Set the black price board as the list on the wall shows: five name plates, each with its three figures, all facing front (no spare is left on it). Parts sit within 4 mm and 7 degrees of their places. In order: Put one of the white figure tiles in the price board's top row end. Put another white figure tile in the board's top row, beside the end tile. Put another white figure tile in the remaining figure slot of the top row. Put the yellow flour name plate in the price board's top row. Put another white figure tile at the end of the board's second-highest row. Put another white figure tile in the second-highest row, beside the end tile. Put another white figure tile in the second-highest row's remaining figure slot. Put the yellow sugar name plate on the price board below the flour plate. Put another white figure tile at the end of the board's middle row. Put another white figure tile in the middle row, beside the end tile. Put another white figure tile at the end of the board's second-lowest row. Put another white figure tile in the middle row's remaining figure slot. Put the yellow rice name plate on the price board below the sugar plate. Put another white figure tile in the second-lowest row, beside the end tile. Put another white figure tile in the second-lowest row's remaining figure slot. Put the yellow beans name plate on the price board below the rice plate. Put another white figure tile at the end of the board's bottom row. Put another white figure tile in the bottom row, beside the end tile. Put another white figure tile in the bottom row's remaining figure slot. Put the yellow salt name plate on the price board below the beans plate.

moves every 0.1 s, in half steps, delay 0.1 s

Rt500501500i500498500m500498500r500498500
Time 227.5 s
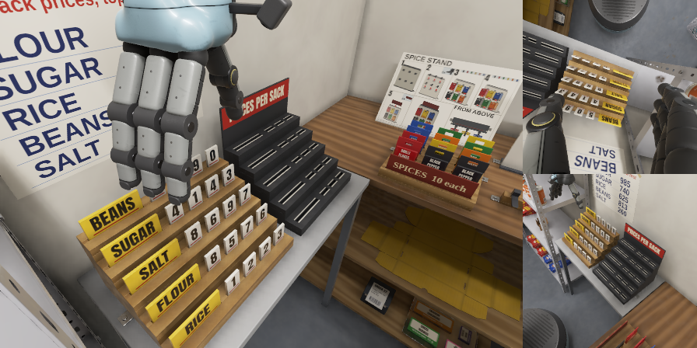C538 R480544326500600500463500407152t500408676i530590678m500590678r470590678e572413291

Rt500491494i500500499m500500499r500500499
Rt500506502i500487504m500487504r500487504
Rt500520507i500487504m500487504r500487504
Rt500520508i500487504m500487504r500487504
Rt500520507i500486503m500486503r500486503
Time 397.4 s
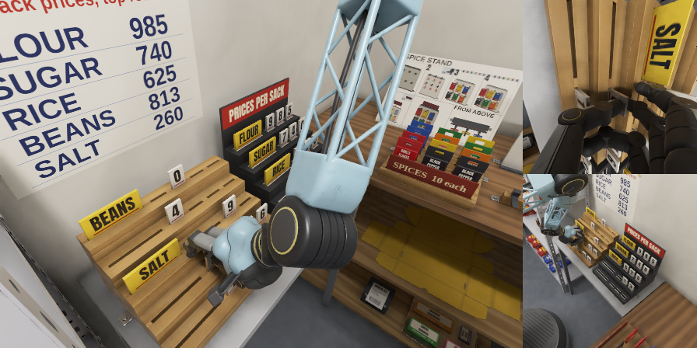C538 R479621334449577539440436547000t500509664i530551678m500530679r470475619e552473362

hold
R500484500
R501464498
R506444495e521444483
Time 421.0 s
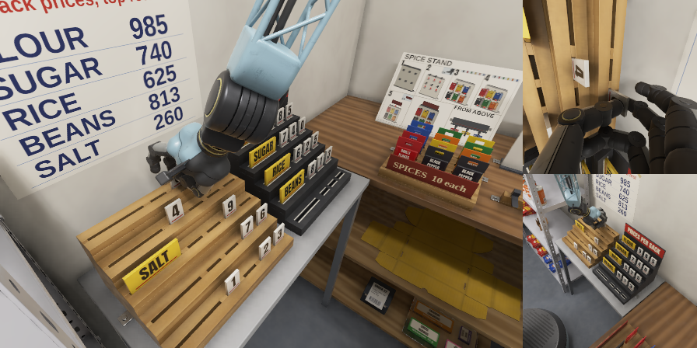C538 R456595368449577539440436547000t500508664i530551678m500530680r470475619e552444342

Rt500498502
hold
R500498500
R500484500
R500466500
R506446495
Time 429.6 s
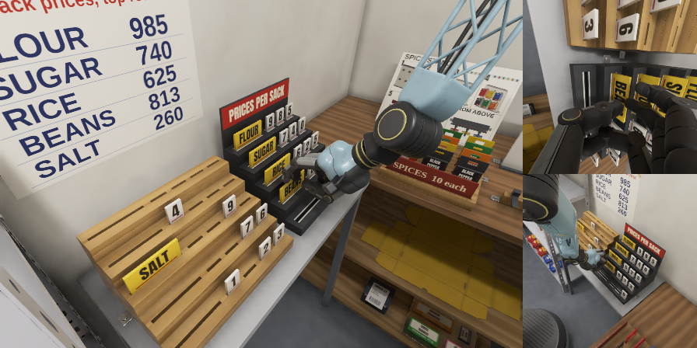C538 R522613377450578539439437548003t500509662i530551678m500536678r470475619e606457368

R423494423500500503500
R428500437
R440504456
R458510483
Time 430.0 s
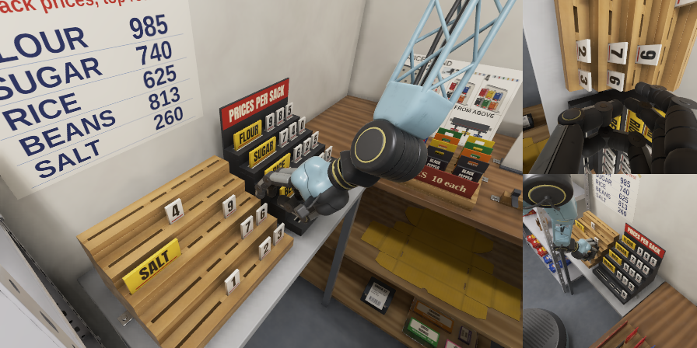C538 R507613364449577539440436548003t500509662i530551678m500536678r470475619e589458367

R473514502
R488510509
R496504505
hold
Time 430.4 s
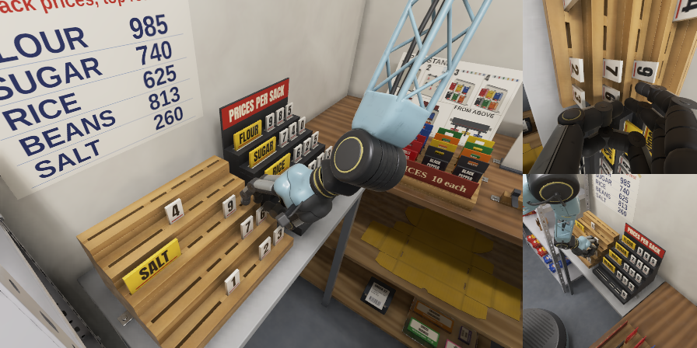C538 R504615365449577539440436548003t500509662i530551678m500536678r470475619e586461368

hold
R501510498e507516510
R502518497e505526514
R501522498
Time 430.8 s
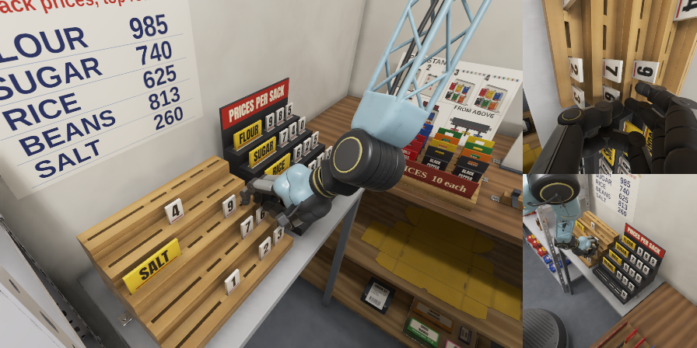C538 R504616364449577539440436548003t500509662i530551678m500536678r470475619e586463369

R500520500
R497518500
R496514502
hold
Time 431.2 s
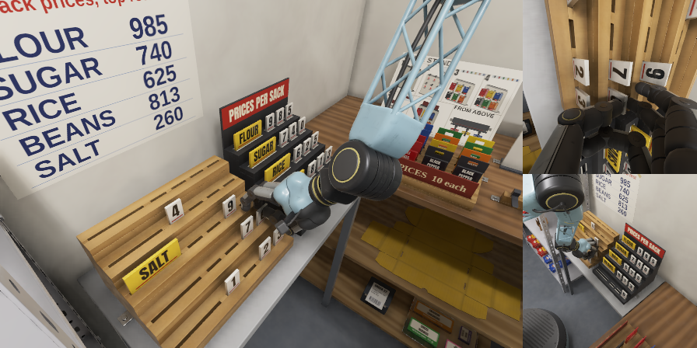C538 R504621365449577539440436548003t500509662i530551678m500536678r470475619e585467371

R499502502
hold
hold
Rm500496500
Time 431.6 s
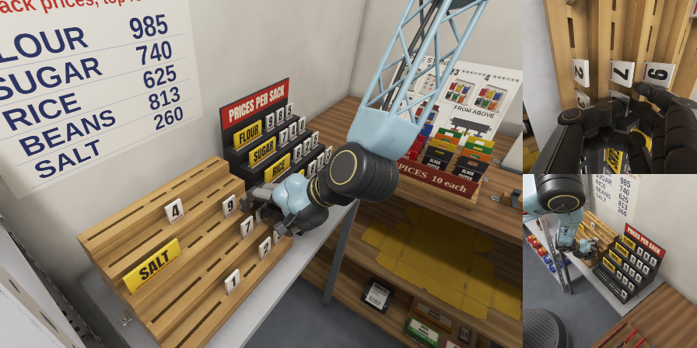C538 R503621365449577539440436548003t500509662i530551678m500536678r470475619e585468371

Rm500497501
hold
Rm500497501
Rm500496500
Rm500495500
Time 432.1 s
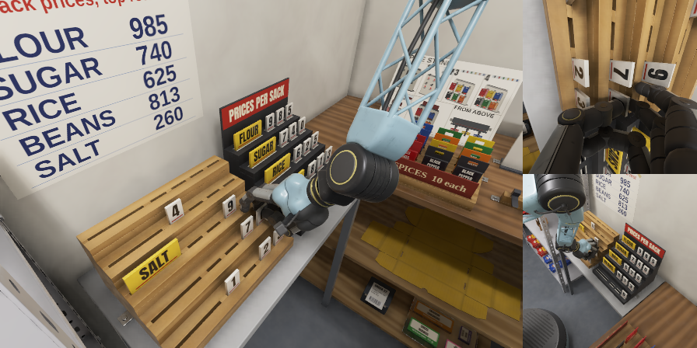C538 R503621365449577539440436548000t500509662i530551678m500532679r470475619e585468371

Rm500495499
Rt500499501m500495499
Rt500499502m500495499
Rt500500501
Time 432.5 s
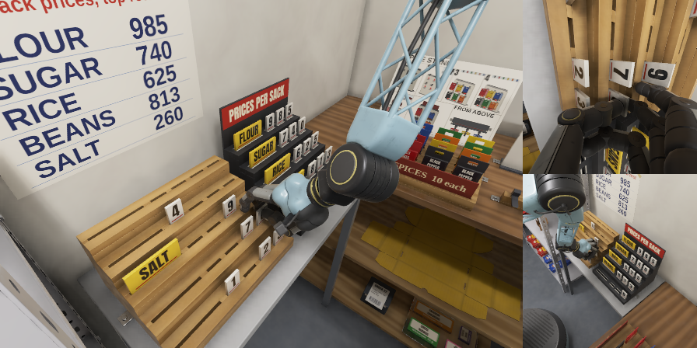C538 R503621365449577539440436548000t500509663i530551678m500530679r470475619e585467371

hold
Rt500501501
R500498500
R500484500
R500466500
R506446495
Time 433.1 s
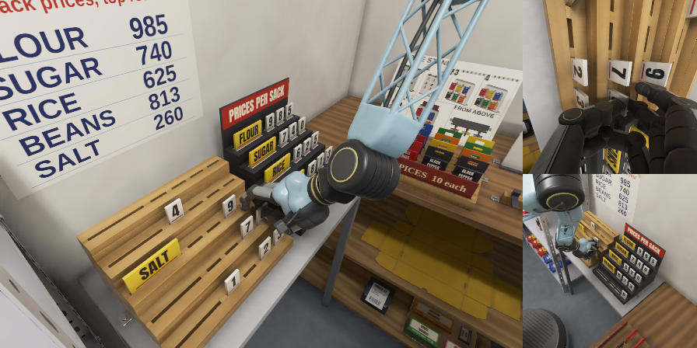C538 R504616365449577539440436548000t500509664i530551678m500530680r470475619e585464369

R516436492e528434471
R538436509
R560448531
R572476551504500498500
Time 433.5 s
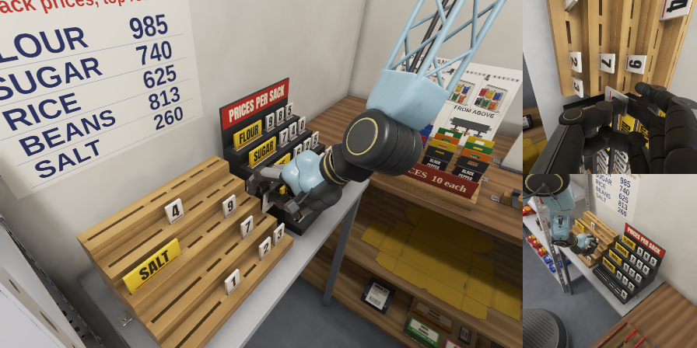C538 R511605367450577539440436548000t500509664i530551678m500530680r470475619e595450363

R575506563506500495500
R575524570508500493500e557512511
R575526570507500490500e553516510
R576526569509502492500e541514509
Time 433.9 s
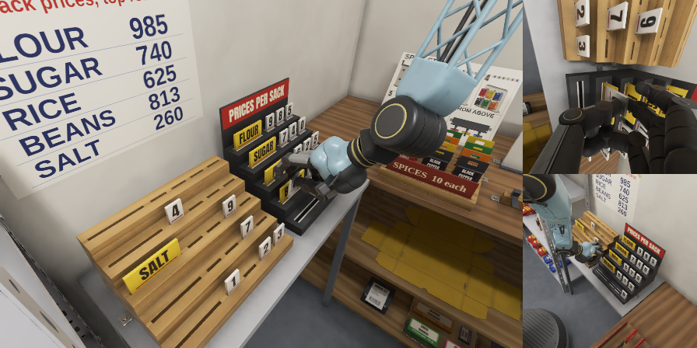C538 R527608381453577543437437544000t500509664i530551678m500530680r470475619e607450364

R573526569510502490500e532514507
R573528569510502490500
R575528570509502492500
R576528569506502492500
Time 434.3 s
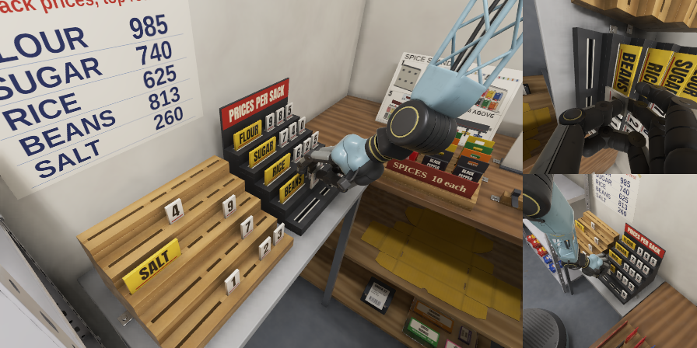C538 R545615398459577549433438541000t500509664i530551678m500530680r470475619e615454366

R572526568505500494500
R563526559e555526510
R550524546e555530510
R532524527e535528510
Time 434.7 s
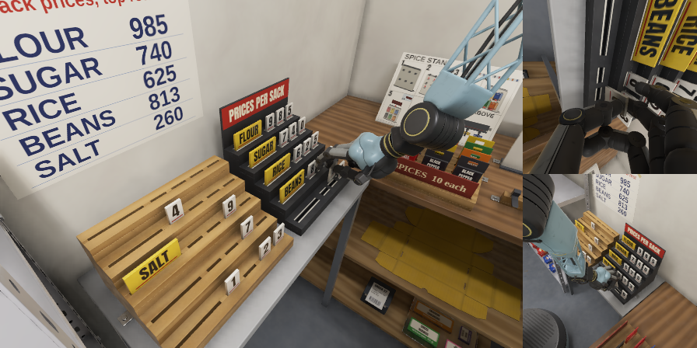C538 R557620409460577550432439540000t500509664i530551678m500530680r470475619e626459368

R513524513
R503516502
hold
hold
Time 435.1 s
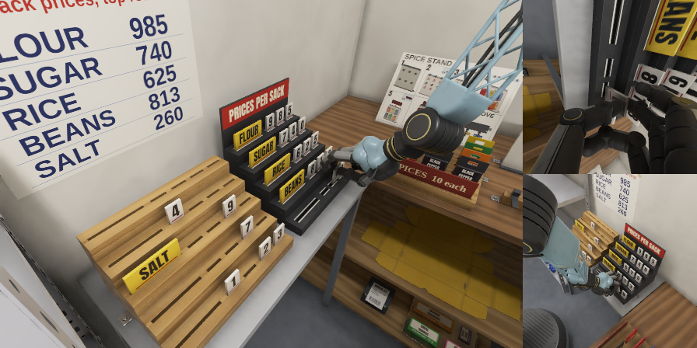C538 R558623410460577550432439540000t500509664i530551678m500530680r470475619e628462369

R500498500
hold
hold
R499502502
R496506502
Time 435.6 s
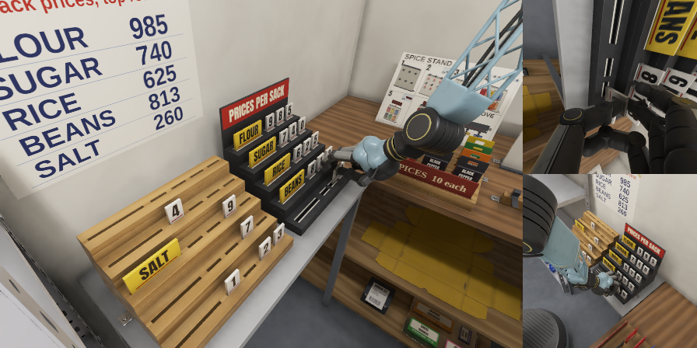C538 R558623410461577550432439540000t500509664i530551678m500530680r470475619e628462369

R493508502500502497500
R493508502
R493508502
R497508498
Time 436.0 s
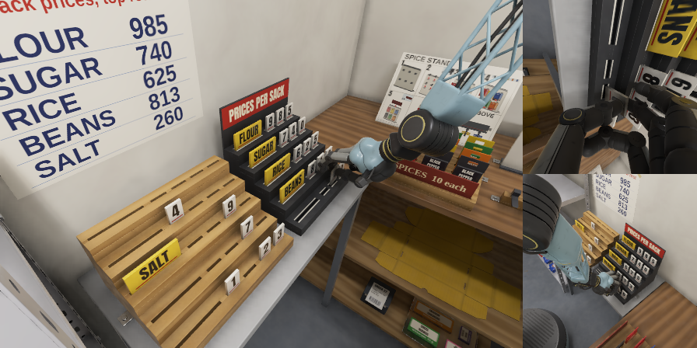C538 R557625411462577551431440540000t500509664i530551678m500530680r470475619e625464370

R498506496
R496504495
R498502496499500502500
R502504501492498507500
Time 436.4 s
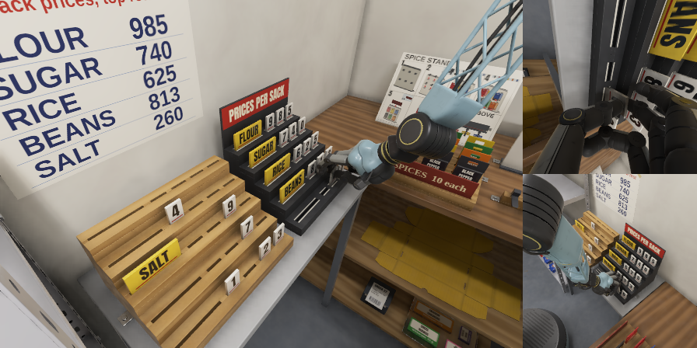C538 R557626410462577550431440540000t500509664i530551678m500530680r470475619e624464371

R505506506486498512500
R507508508485498513500
R505506509486500512500
R504508508487500510500
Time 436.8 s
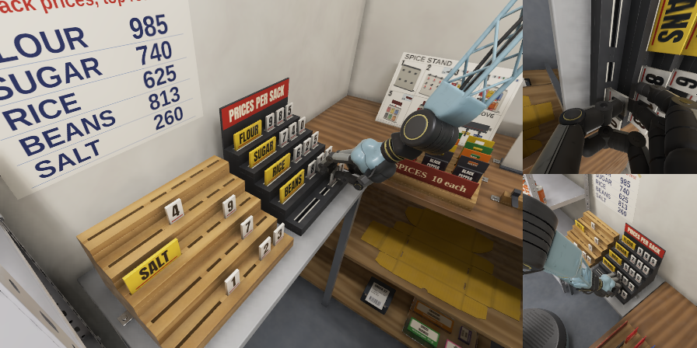C538 R557628412454579541436439547000t500509664i530551678m500530680r470475619e637469370

R504510505491498508500
R502510504494498505500
hold
hold
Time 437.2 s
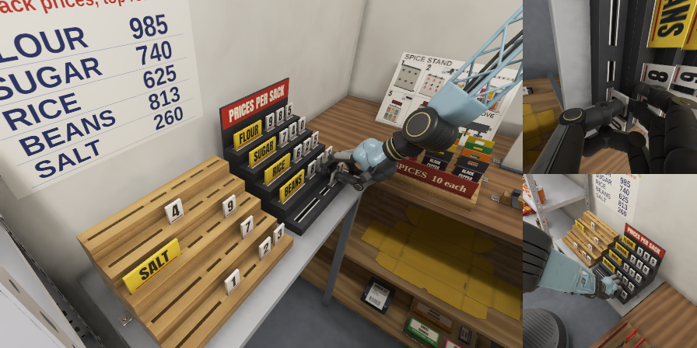C538 R558629413452579538438439549000t500509664i530551678m500530680r470475619e643473370

Rt500500498
Rt500499498
hold
Rt500499498
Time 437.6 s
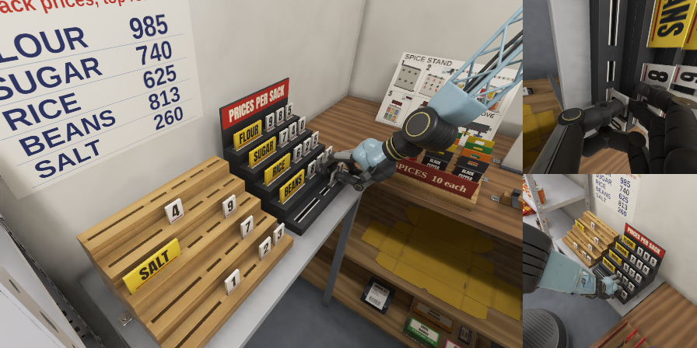C538 R558629412452579538438439549000t500508663i530551678m500529679r470475619e643473370

Rt500499499
Rt500501500
Rt500502501m500504500
Rt500505499
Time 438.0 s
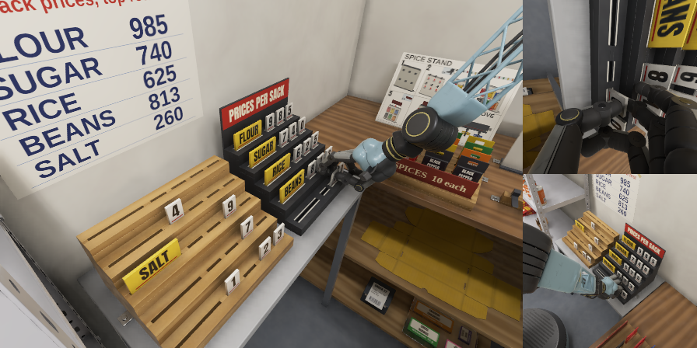C538 R558629412452579538438439549000t500508663i530551678m500529679r470475619e643473370

Rt500504499m500504500
Rm500504500
Rt500502500m500504500
hold
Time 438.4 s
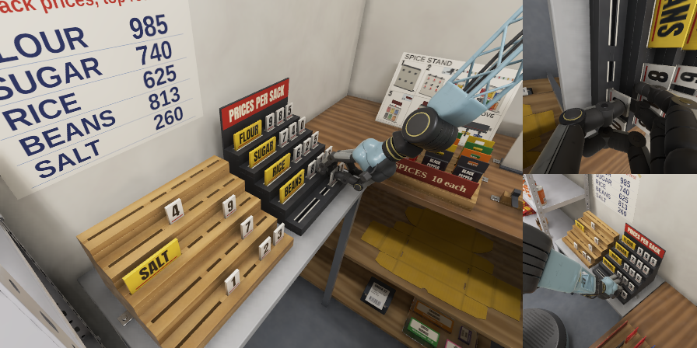C538 R558629412452579538438439549000t500511662i530551678m500535679r470475619e643473370

Rt500501500m500501500
hold
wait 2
R500476500
R498454496
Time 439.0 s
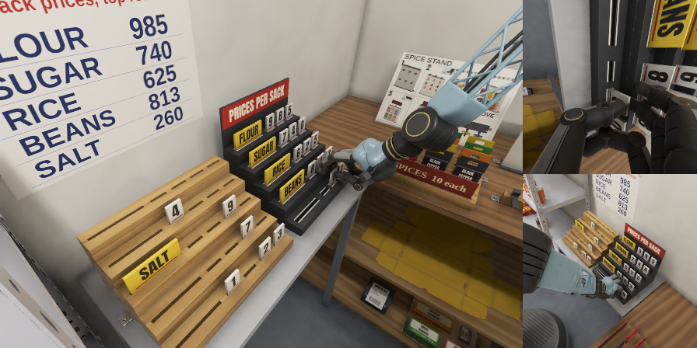C538 R558626413452579538438439549001t500512662i530551678m500536679r470475619e643471370

R488450483m500500499
R473464466
R454482445
R440494424m500501500
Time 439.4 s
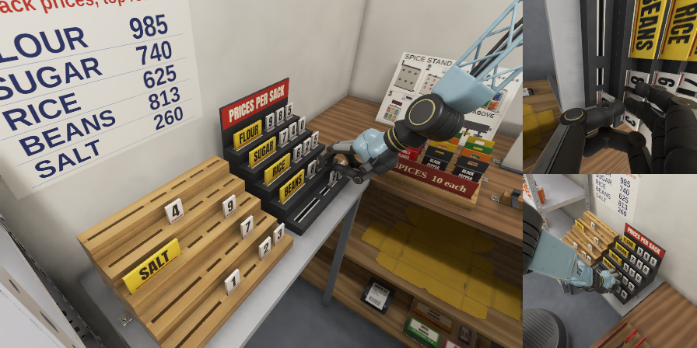C538 R552620406452579538438439549000t500512662i530551678m500536678r470475619e637462367

R435500414m500501500e430494512
R433504413502500501500e431504515
R435506414e428510515
R432504415502500501500
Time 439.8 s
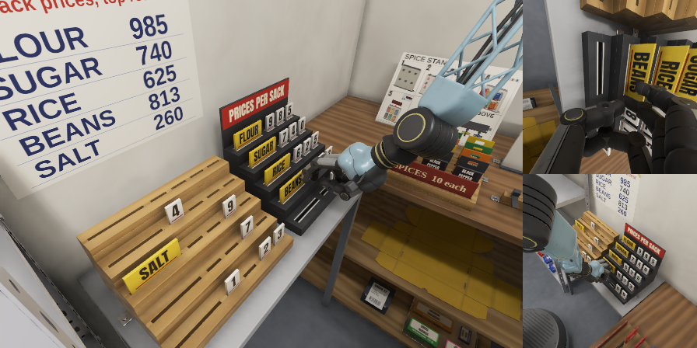C538 R538620388451578538438438548001t500512662i530551678m500536678r470475619e622462370

R432504415500500503500
R433504416500500503500e423522514
R435506414e422526513
R433506413502500501500
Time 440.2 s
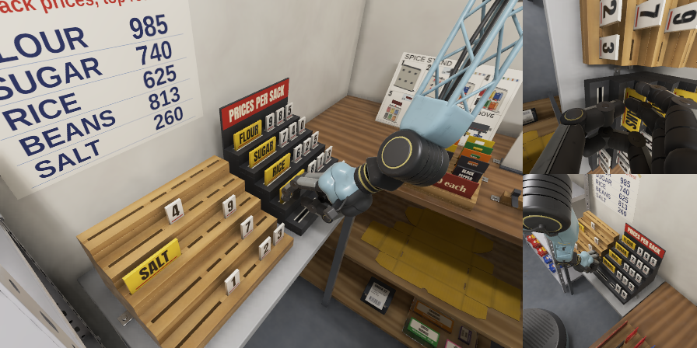C538 R524621369450577539439437548001t500512662i530551678m500536678r470475619e605466373

R433504416
R435504417e410530502
R443504426
R455504440
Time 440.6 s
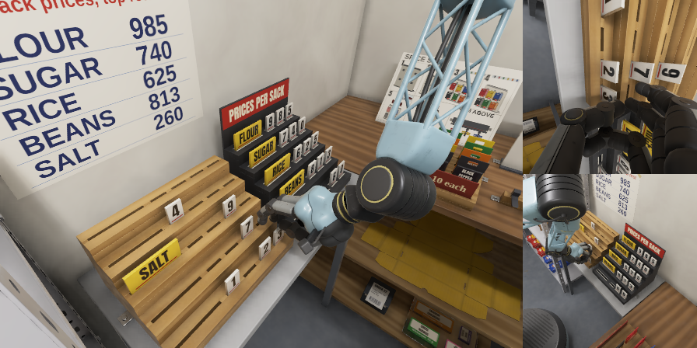C538 R511622352450577540440436548001t500512662i530551678m500536678r470475619e586472373

R467506457
R480508474
R490504490
hold
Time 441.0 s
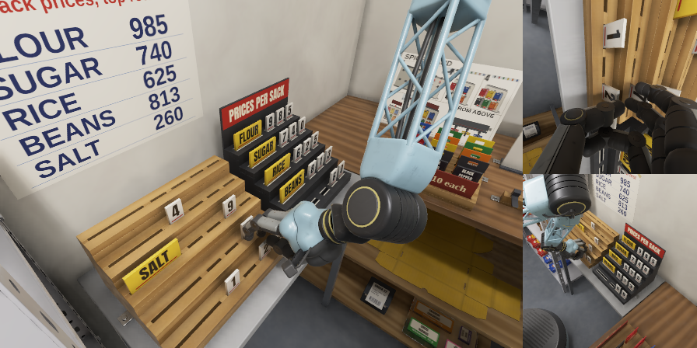C538 R506623346450577540440436548001t500512662i530551678m500536678r470475619e578475372

R501500498
hold
Rt500496503
Rt500496502
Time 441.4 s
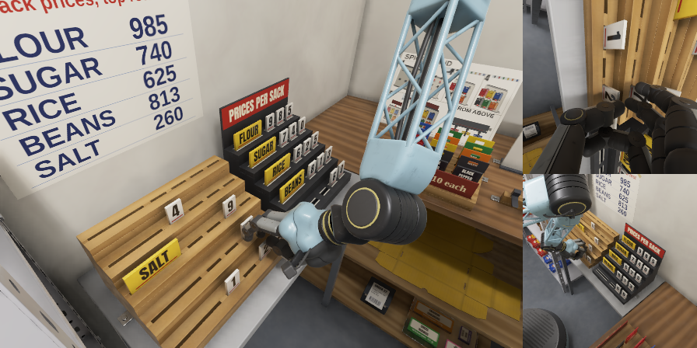C538 R506623346450577539440436548002t500511663i530551678m500536678r470475619e578475372

hold
hold
hold
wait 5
R500510500
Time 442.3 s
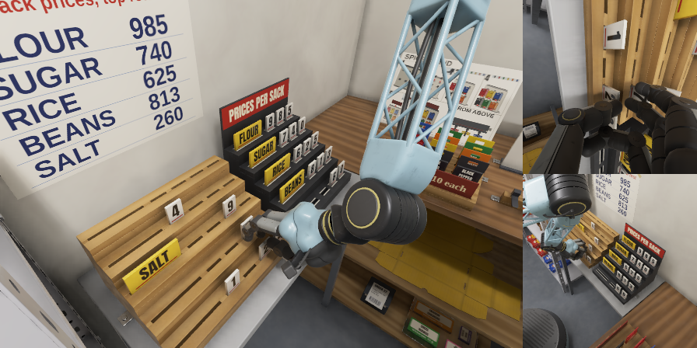C538 R506623346450577539440436548005t500508664i530551678m500536678r470475619e578475373

R500520500
R500524497e499532512
R498520499
R497516500
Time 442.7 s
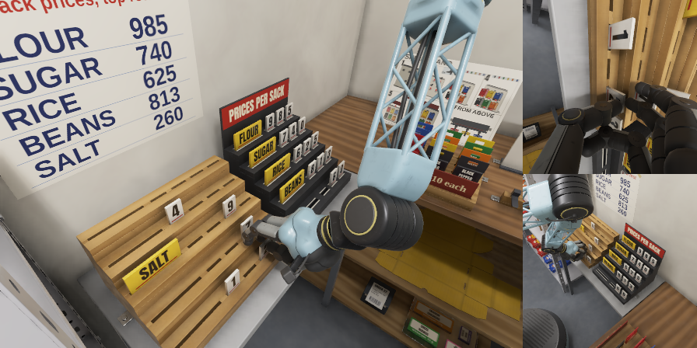C538 R506628346450577539440436548005t500508664i530551678m500536678r470475619e578481374

R495512504
hold
R499502502
hold
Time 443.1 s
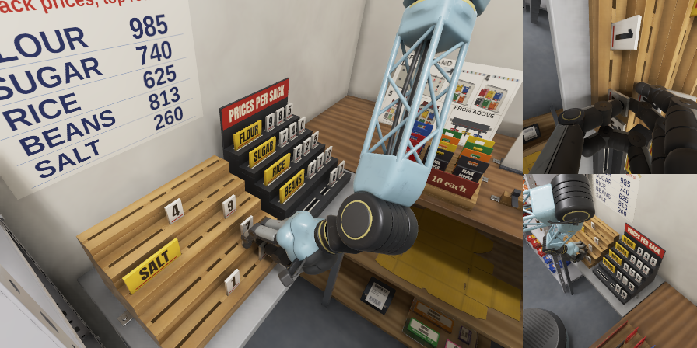C538 R505629346450577539440436548005t500508664i530551678m500536678r470475619e577482375

hold
Rm500496500
Rm500497501
Rm500497501
Rm500497501
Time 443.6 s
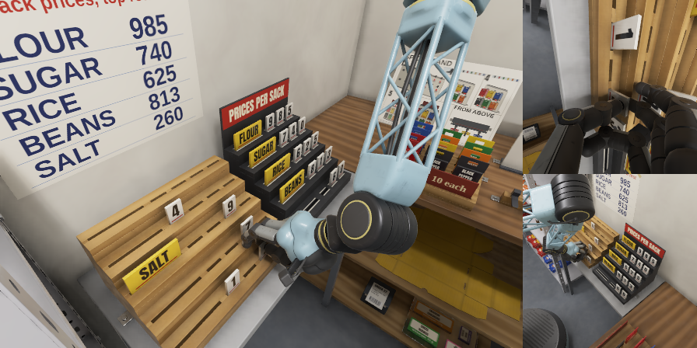C538 R505630346450577539440436548002t500508664i530551678m500534679r470475619e577482375

Rm500496500
Rm500495500
Rm500495500
Rt500498500m500494499
Rt500498501
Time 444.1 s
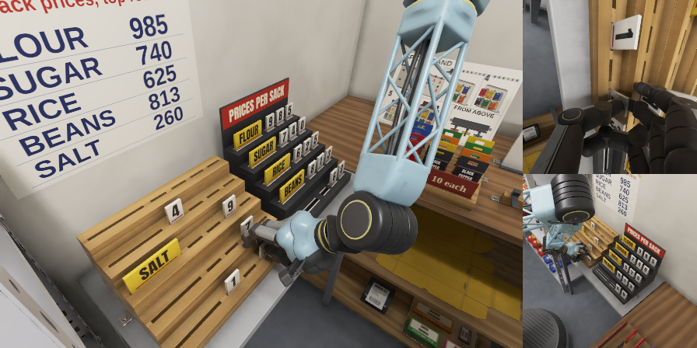C538 R505629346450577539440436548000t500508664i530551678m500530680r470475619e577482375

Rt500497501
Rt500497502
Rt500498502
R500498500t500500502
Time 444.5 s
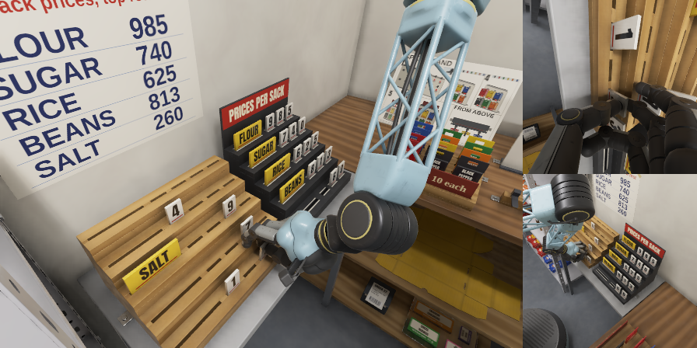C538 R505629346450577539440436548000t500505665i530551678m500528679r470475619e577482375

R500484500
R500466500
R500444500e516440482
R502428501t500503497
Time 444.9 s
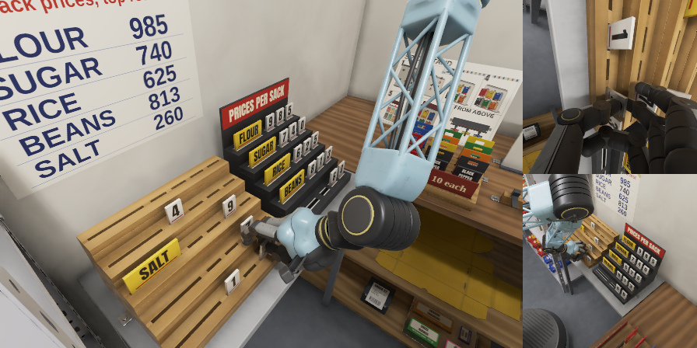C538 R505625346450577539440436548000t500505667i530551678m500528679r470475619e578475372

R508414509t500504495
R517410521e544392456
R537440544502500497500t500504495e560418468
R558480570502500494500e565454484
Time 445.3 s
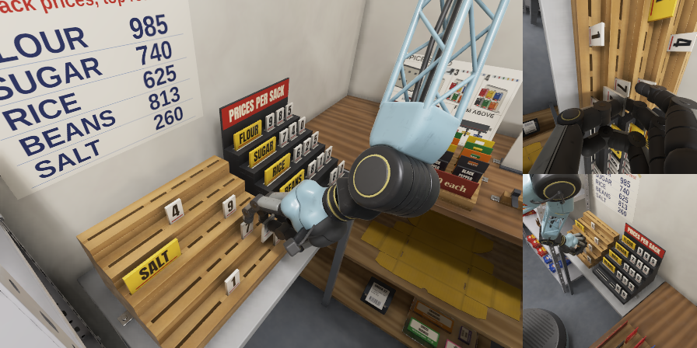C538 R508607349450577540440436548000t500508663i530551678m500528679r470475619e587454365

R568510582505500491500t500502499e558480497
R568522582506500489500e544494501
R567528580507502488500e533500503
R568528582507502485500e526500502
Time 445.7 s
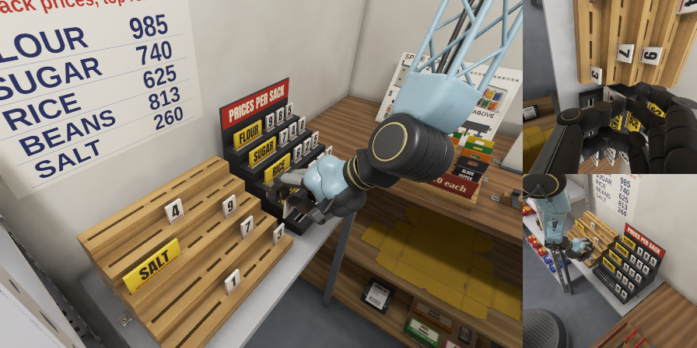C538 R524610368456579543435439545000t500508662i530551678m500529679r470475619e598452365

R568528582507502485500e525502504
R569528581507502488500
R569530581506502489500
R567528580503502492500
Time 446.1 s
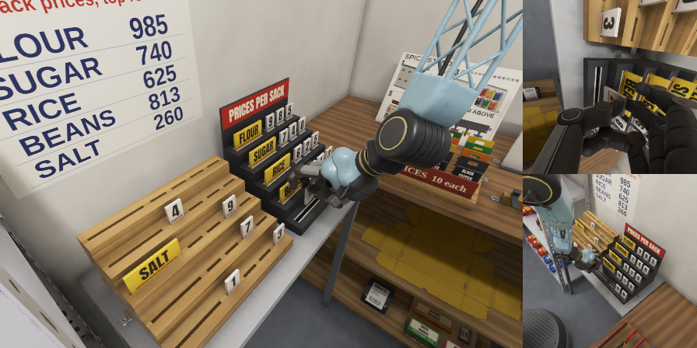C538 R537616384463580547430443543000t500509663i530551678m500529679r470475619e604453366

R560526569e550518511
R552522557501500498500e551522512
R535518542e535518510
R520514526e522514507
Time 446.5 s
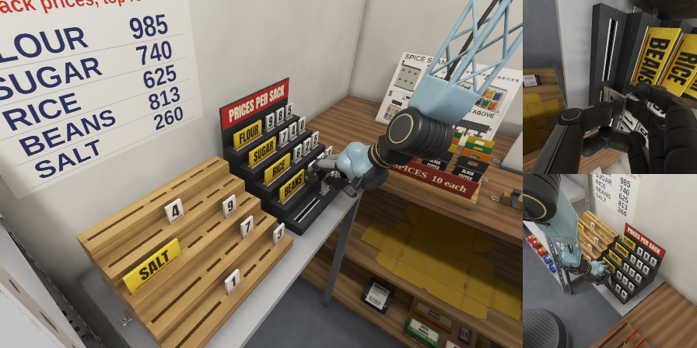C538 R549621398466581548429444543000t500509663i530551678m500529679r470475619e613457368

R510508510
hold
R500500500
hold
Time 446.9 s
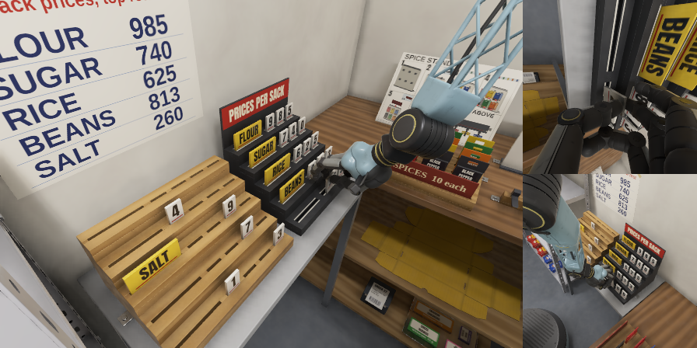C538 R551622400466581548429444543000t500509663i530551678m500529679r470475619e615458369

hold
R497500500506500505500
R494500501513498510500
R496502502511498509500
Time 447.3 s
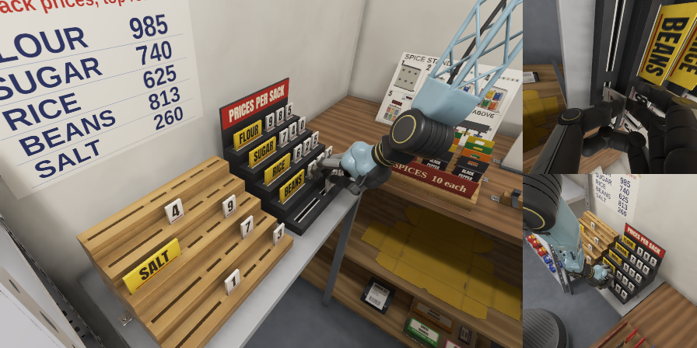C538 R550623400464579550430442541000t500509663i530551678m500529679r470475619e618461370

R495506504
R492508501
R494510501
R497508500
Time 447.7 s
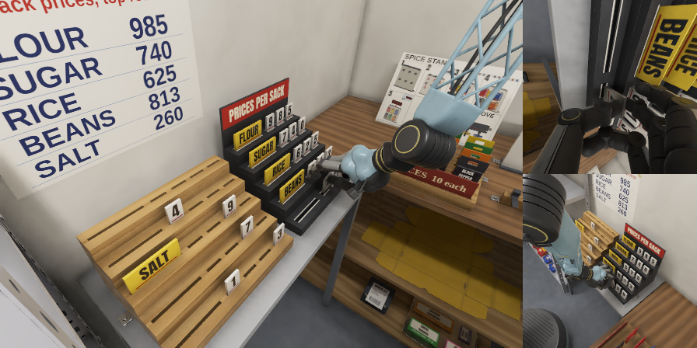C538 R549624401461576553431438538000t500509663i530551678m500529679r470475619e619464372

R497506498
R496504495
R496504495
R500504500494498505500
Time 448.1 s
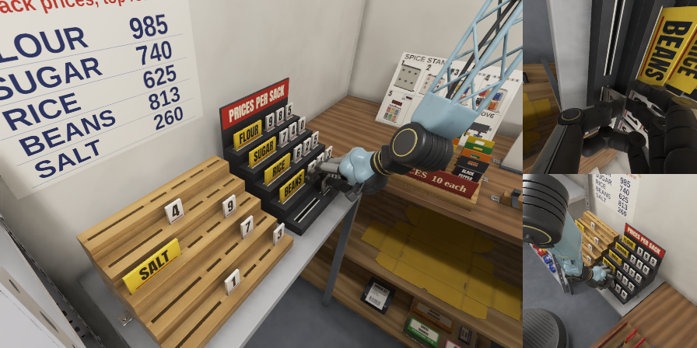C538 R548625400461576553431438538000t500509663i530551678m500529679r470475619e618466372

R504504505487498510500
R507504510485500513500
R507508510486500512500
R504508508486498512500
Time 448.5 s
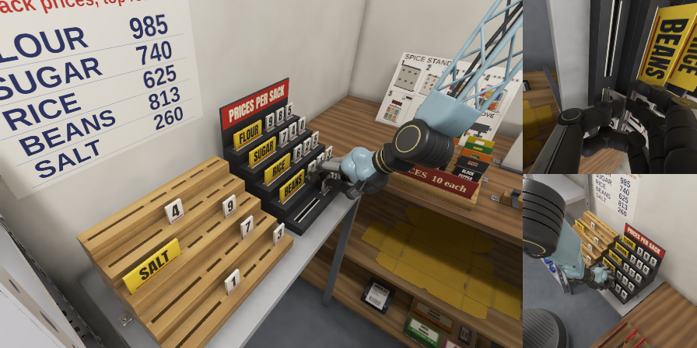C538 R549626401456577546435437544000t500509663i530551678m500529679r470475619e629468372

R505508506488498509500
R505510504494498505500
R500508503498500503500
hold
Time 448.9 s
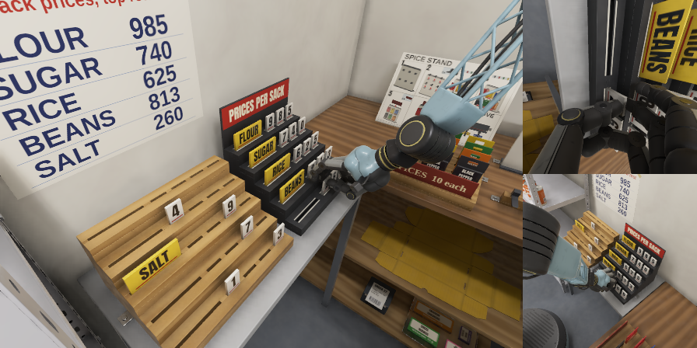C538 R550628402452578540438437547000t500509662i530551678m500529679r470475619e636472372

hold
Rt500498502
hold
hold
